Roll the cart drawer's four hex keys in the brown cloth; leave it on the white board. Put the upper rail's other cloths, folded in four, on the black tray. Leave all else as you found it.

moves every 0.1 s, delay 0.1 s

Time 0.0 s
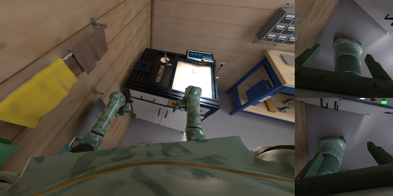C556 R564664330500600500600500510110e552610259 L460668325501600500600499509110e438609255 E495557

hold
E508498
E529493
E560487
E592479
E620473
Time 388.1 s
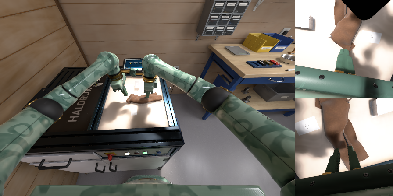C548 R501610353494600505503495600020e560563304 L470607352520598499497500400000e414569297 E500549

R497497504497500502500 L502504495
L501501498
hold
hold
R499503500500500499500 L499500499500500499500
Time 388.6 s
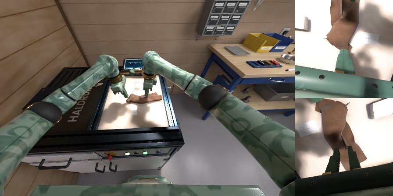C548 R500609355491600500503500600020e557561305 L471609350524597499497500400000e413571296 E500549

R498507501500500498497 L499500500500500498500
R498509501 L498500500500500498500
R498508500500500499500
R498508500500500498500 L499499499500500499500
R498507500 L499499499500500498500
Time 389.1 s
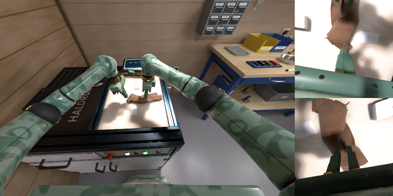C548 R499613355494600500503501600017e554562304 L470609350526597499497500400000e412572295 E500549

R498505500
R499503500
R501503500
R501503499
R500502499
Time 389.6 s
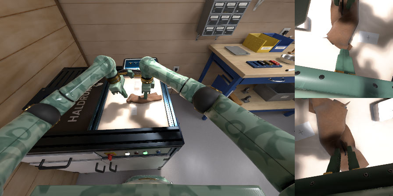C548 R499616356495600500503501600017e552563304 L470609350528596499497500400000e411572294 E500549

R499501500
R500501500
R500500499
hold
hold
R500500500
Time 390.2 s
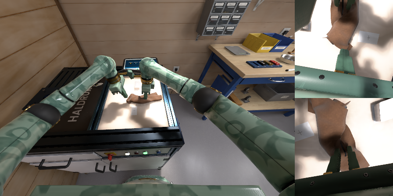C548 R498617356495600500503500600017e552563304 L470609350528596499497500400000e411572294 E500549

R500501500
hold
hold
R500500499
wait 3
R501500500500500500497
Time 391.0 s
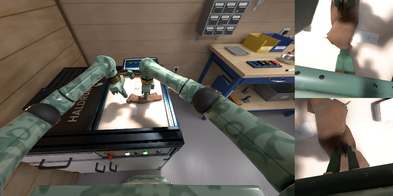C548 R498617356495600500503500600017e552563304 L470609350528596499497500400000e411572294 E500549

R501500499
R500500499500500500497
hold
R500499499500500500497
hold
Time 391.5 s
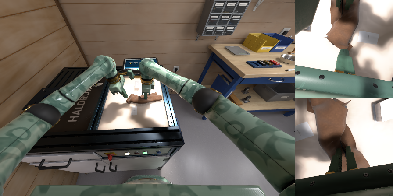C548 R499618356495600500503501600011e552563303 L470609350528596499497500400000e411572294 E500549

R500499500500500500497
hold
hold
hold
hold
R500500499501500500507
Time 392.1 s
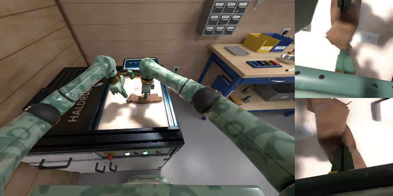C548 R499618356495600500503501600003e552563304 L470609350528596499497500400000e411572294 E500549

hold
hold
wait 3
R501498500
R501496500
R501496500
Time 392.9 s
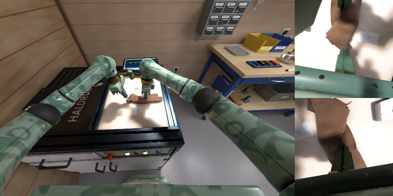C548 R499617356495600500503500600004e552564304 L470609350528596499497500400000e411572294 E500549

R501496500
R501495500
R501495500
R501496500
R501496500
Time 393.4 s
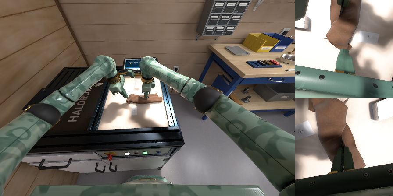C548 R499615356495600500503500600004e553563304 L470609350528596499497500400000e411572294 E500549

hold
hold
hold
hold
hold
R500498500
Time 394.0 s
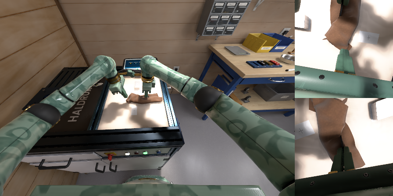C548 R499615356495600500503500600004e553562304 L470609350528596499497500400000e411572294 E500549

R500496501
R500495501
R501496501
R501496501
R501496501
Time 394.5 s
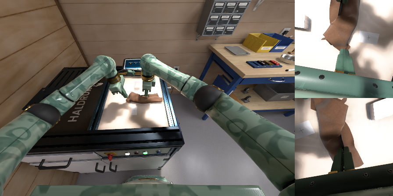C548 R500613357495600500503500600004e553561304 L470609350528596499497500400000e411572294 E500549

R500496501
R500496501
hold
hold
hold
R504493504502500499500 L500498501500500503510
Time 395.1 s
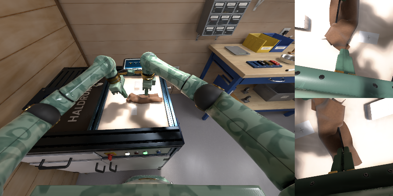C548 R500612357495600500503500600004e553560305 L470609350528596499497500400000e411572294 E500549

R508488508504500499500 L501497502500500506520
R509486510504500499500 L502496502500500507500
R510488511504501499500 L502496502500500507515
R510495514505501499500 L501496503501500506500
R511502517506500499500 L502497503501500505515
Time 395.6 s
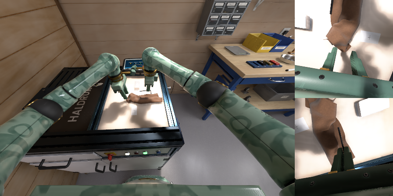C548 R503606362496600506503494600004e555558306 L470608351518598499497500400035e414569297 E500549

R512506518506500499500 L503497504500500504500
R513507518506500499500 L503497504500500504515
R513506519506500499500 L502496504500500505500
R513506519507500499500 L502496504500500505515
R513506518507500499500 L502497503500500505500
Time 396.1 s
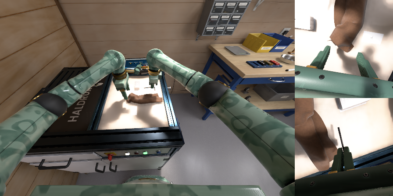C548 R510609372498599516503484599004e556558306 L472607354509600500497500400065e419566300 E500549

R512507517506500500500 L503496503501500504505
R507507512 L502497503501500503500
R503508506 L500499502500500503505
R500509504501500499500 L500500501500500503500
R500509503 L500500501
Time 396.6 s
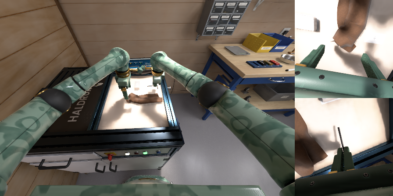C548 R515614379499597524503476597004e555559305 L472606356502600500497500400090e423563303 E500549

R500507503 L500499500500500501500
R500505503
R499503502
R500503502
R500504502
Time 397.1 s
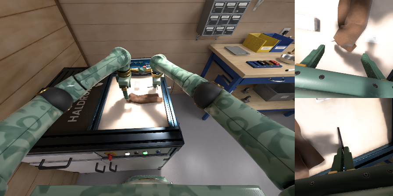C548 R515617381499597524503476597004e551558305 L473605356500600500497500400090e424562303 E500549

R500504502
R499504501
R500504501
hold
hold
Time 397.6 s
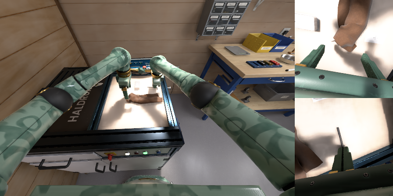C548 R515620382499597524503476597000e548558305 L473606356500600500497500400090e424562303 E500549

hold
hold
hold
R500494499500500500510 L501501500
R501489498500500500520 L502502500500500500503
R502487498 L503502500
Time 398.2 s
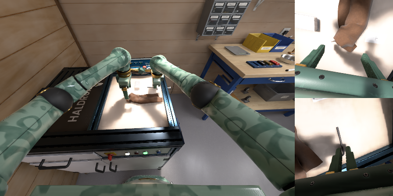C548 R515618382499597524503476597021e548558305 L473606356500600500497500400090e424562303 E500549

R502488496499500500512 L504503500
R500489484495500500500 L505503500
R500492472491500500512 L505503500
R500493466490500500500 L506503500
R500493465489500500512 L506503500500500500503
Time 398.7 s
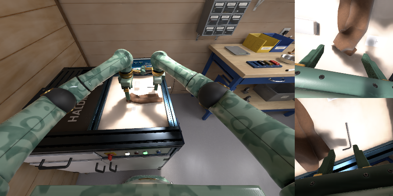C548 R516612374499599516503484599045e556559305 L475608356500600500497500400093e426563303 E500549

R500493465488500499500 L506503499
R500494466489500499500 L506503500
R500499472492500500500 L504503500
R500505477 L503504500
R499507479 L502505500
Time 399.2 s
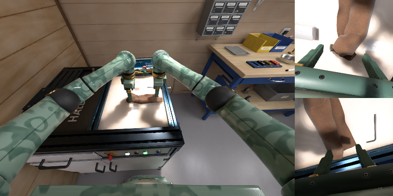C548 R516610358500600501503499600057e564563304 L478610357500600500497500400096e429564304 E500549

R499507481 L502504500501500500503
R500504489
L501500499
R500500499
hold
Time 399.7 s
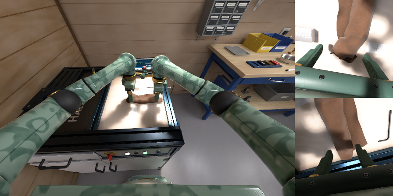C548 R515613352500600500503500600057e568566303 L479611357500600500497500400099e430565303 E500549

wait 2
R500503499 L500504500
R500506499 L500507500
R500508500 L501508499
R499507500 L501508499
R500507500 L500508499
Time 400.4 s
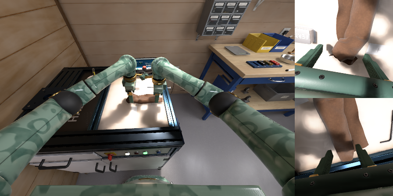C548 R515615352500600500503500600057e568567302 L479614357500600500497500400099e431566303 E500549

R500507499 L500508500
R500508499 L500508500
R500507500500500500495 L501508499500500500488
hold
R500500500501500500493 L500501499500500500490
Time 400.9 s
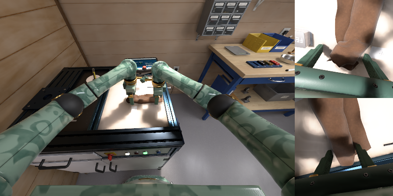C548 R515619352500600499503501600051e567569301 L479619357500600500497500400086e431569302 E500549

L500499498
R500500499500500500494 L500499498500500500489
L500499498
R500500500500500500493 L500500498500500500490
L500500498
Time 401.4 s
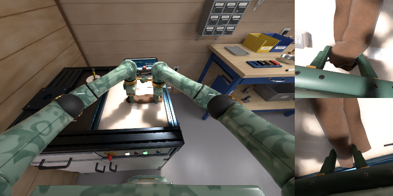C548 R515620352500600500503500600038e567570301 L479619356500600500497500400065e431569302 E500549

R500499500500500500493 L499500498500500500490
L499499498
L500499498500500500497
R500499500
hold
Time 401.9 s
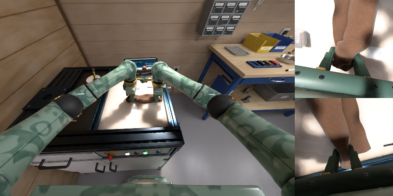C548 R515620352500600500503500600024e567570301 L479619355500600500497500400042e430569301 E500549

hold
hold
hold
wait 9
R500500500500500500497 L500500500500500500497
L500500499
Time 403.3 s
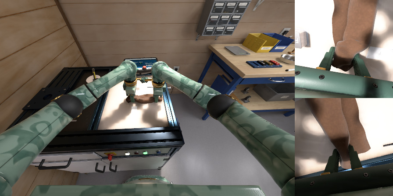C548 R515620352500600500503500600024e567569301 L479619355500600500497500400042e430569301 E500549

R499499499500500500497 L500499499500500500497
L500499499500500500497
L500499500500500500497
hold
R501500500 L500500500500500500497
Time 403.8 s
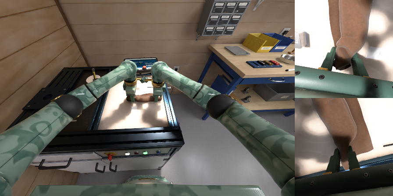C548 R515620352500600500503500600018e567569301 L479619355500600500497500400037e430569301 E500549

L500500499
R500500499500500500503
hold
R500499500500500500497
R500499500 L500499500500500500497
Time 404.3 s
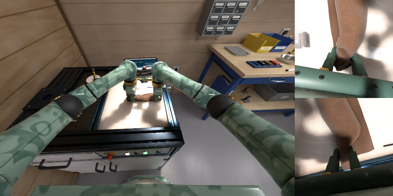C548 R515620352500600500503500600021e567569301 L479619355500600500496500400034e430569302 E500549

R500499499500500500497
L500499499501499500497
hold
L500500499500500500497
hold
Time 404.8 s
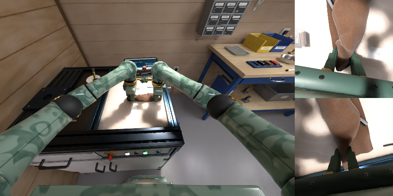C548 R515620352500600500503500600016e567569301 L479619355500600500497500400030e430569301 E500549

R500500500 L500500500500500500497
hold
L500500499500500500497
R500499500500500500497
L500500499500500500497
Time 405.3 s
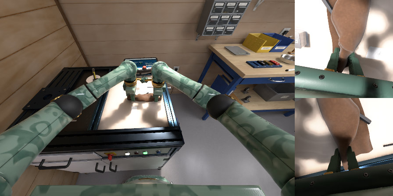C548 R515620352500600500503500600016e567569301 L479619355500600500497500400022e430569301 E500549

R500499499
L499500499500500500497
hold
L500500500500500500497
hold
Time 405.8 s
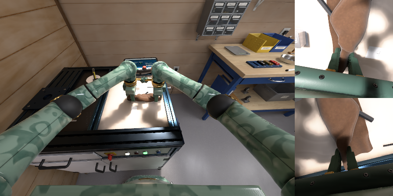C548 R515620352500600500503500600014e567569302 L479619355500600500496500400019e430569301 E500549

L500500500500499500497
hold
L500500499500500500497
hold
hold
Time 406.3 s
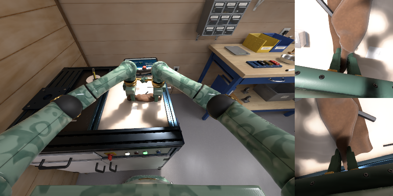C548 R515620352500600500503500600014e567569302 L479619355500600500497500400015e430569301 E500549

hold
hold
R500500500500500500497 L500500500500500500497
hold
R500499499500500500497 L500500500500500500497
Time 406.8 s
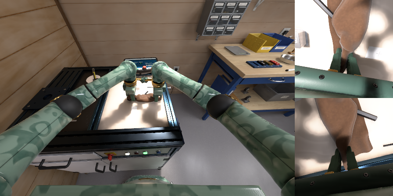C548 R515620352500600500503500600014e567569302 L479619355500600500497500400014e430569301 E500549

R500499499 L500500500500500501497
L500500499500500501497
hold
L500500500500500499497
hold
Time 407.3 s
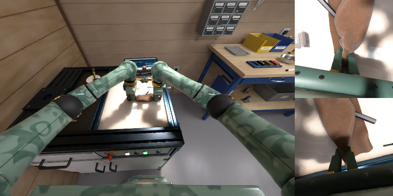C548 R515620352500600500503500600012e567569301 L479619355500600500497500400010e430569301 E500549

hold
hold
R500498500 L500498499
R499496500 L500496499
R499495500 L500495499
R499495499 L501495499
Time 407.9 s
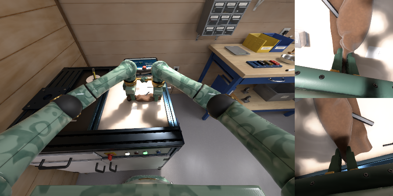C548 R515619352500600500503500600012e567569302 L479619355500600500497500400009e430569301 E500549

R500495499 L501495499
R500495499 L501494499
R500495499 L501494499
R499495499 L501495499
R499495500 L500494498
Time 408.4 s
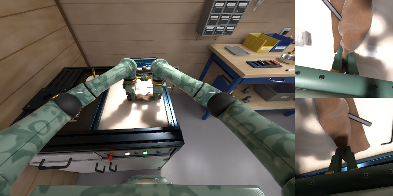C548 R515616352500600500503500600012e567568302 L480616354500600500497500400009e429568302 E500549

R499494500 L500493498
R500493499 L500494499
R500493499 L501494499
R500494499 L501493499
R500494499 L500493499
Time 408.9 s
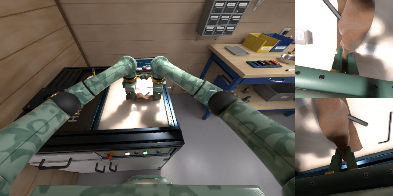C548 R515614352500600500503500600012e567566303 L480614354500600500497500400009e429567302 E500549

R500494500 L500493499
R500494500 L500494499
L500496499
R500498499
hold
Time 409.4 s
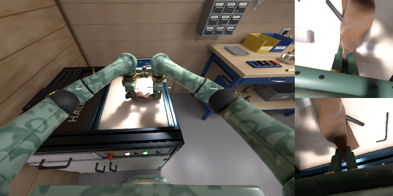C548 R515611352500600500503500600012e567565303 L480610354500600500497500400009e428565303 E500549

hold
R500497499 L500497499
R500495498 L500494498
R500494497 L500493497
R500494497 L500493497
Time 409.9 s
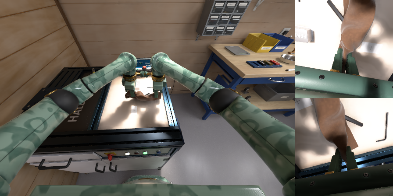C548 R514610352500600500503500600012e568564304 L480609353500600500497500400009e428564303 E500549

R500494497 L500494498
R500494498 L500494498
R500494498 L500494497
R500493497 L500493497
R500493497 L500493497
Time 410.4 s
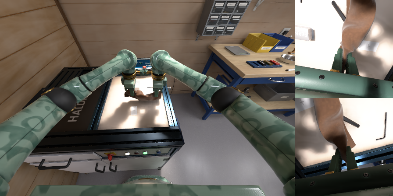C548 R514607351500600500503500600012e569563304 L480606352500600500497500400009e427563303 E500549

R500493498 L500494498
R500494497 L500494498
R500495497 L500494498
R500496498 L500496498
hold
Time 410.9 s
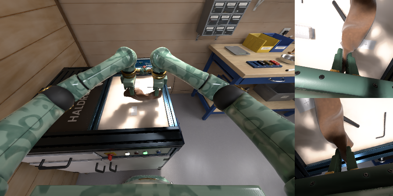C548 R514604350500600500503500600012e570561304 L480603351500600500497500400009e426561304 E500549

hold
hold
hold
hold
R499498494 L500497494
R499496489 L499495489
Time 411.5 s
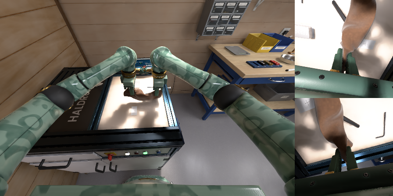C548 R514603349500600500503500600012e570561305 L480603351500600500497500400009e426561304 E500549

R499495487 L498494487
R499495487 L499495487
R499495487 L499495487
R500495487 L499495487
R499495487 L499495487
